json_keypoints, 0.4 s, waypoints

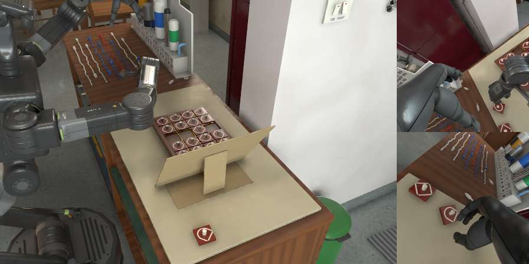R 498 150 90, -1 -1 -100, 8 100 -1, 23, tips 15 28 125, 24 66 125, 6 66 125, -10 40 66, -22 39 59. L 468 188 413, 0 0 -100, -100 0 0, 96, tips 15 12 123, 21 -106 124, 4 -106 125, -13 -107 122, -28 -104 102. Base. Camera 163 -1155 926, 33 72 -61, 91 -41 1
{"right": {"points": [499.1, 150.3, 209.9, 496.4, 128.0, 90.0, 500.0, 171.2, 89.7], "thumb": [15.4, 27.5, 124.6], "index": [23.6, 65.9, 125.3], "middle": [6.1, 65.9, 124.8], "ring": [-9.9, 39.9, 65.8], "little": [-21.7, 39.5, 59.4]}, "left": {"points": [468.4, 187.9, 532.9, 410.2, 187.6, 413.0, 526.2, 187.5, 412.8], "thumb": [15.1, 12.0, 123.1], "index": [21.1, -105.7, 124.2], "middle": [4.0, -106.2, 125.3], "ring": [-12.5, -106.9, 121.5], "little": [-28.1, -104.4, 102.2]}, "base": [0.0, 0.0, 0.000]}

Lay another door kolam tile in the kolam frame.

{"right": {"points": [482.6, 199.9, 196.7, 478.7, 178.6, 76.7, 486.2, 221.4, 76.7], "thumb": [15.3, 27.7, 124.6], "middle": [6.3, 65.1, 124.8], "ring": [-9.9, 39.9, 65.5], "little": [-21.5, 39.5, 59.4]}, "left": {"points": [468.5, 187.8, 533.2, 410.2, 187.6, 413.4, 526.2, 187.5, 413.1]}}
